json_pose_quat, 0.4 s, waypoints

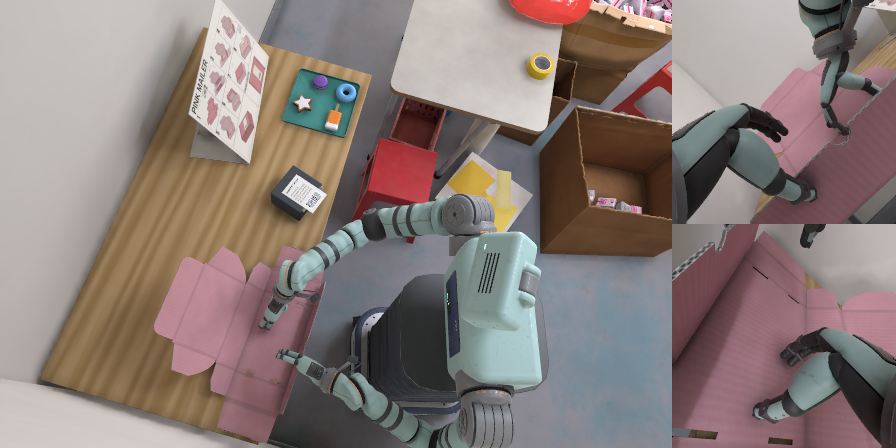R 523 -38 817, -3 -5 -100, 62 78 -6, 61, tips 13 3 105, 17 77 105, 3 76 105. L 475 89 886, 58 -24 -78, -72 30 -63, 65, tips 12 2 104, 18 -75 106, 3 -76 105. Base. Camera 473 256 2380, -7 -35 -93, -100 -2 8
{"right": {"position": [0.523, -0.038, 0.817], "rotation": [0.007, -0.330, -0.943, 0.031], "gripper": 0.061, "thumb": [0.013, 0.003, 0.105], "index": [0.017, 0.077, 0.105], "middle": [0.003, 0.076, 0.105]}, "left": {"position": [0.475, 0.089, 0.886], "rotation": [0.187, -0.525, 0.783, -0.277], "gripper": 0.065, "thumb": [0.012, 0.002, 0.104], "index": [0.018, -0.075, 0.106], "middle": [0.003, -0.076, 0.105]}, "base": [0.000, 0.000, 0.000]}

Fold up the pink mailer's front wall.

{"right": {"position": [0.521, -0.040, 0.811], "rotation": [0.013, -0.328, -0.944, 0.041], "gripper": 0.060, "index": [0.019, 0.075, 0.106]}, "left": {"position": [0.524, 0.075, 0.872], "rotation": [0.145, -0.500, 0.821, -0.236], "gripper": 0.045, "thumb": [0.013, -0.011, 0.104], "index": [0.017, -0.075, 0.106], "middle": [0.003, -0.075, 0.106]}}
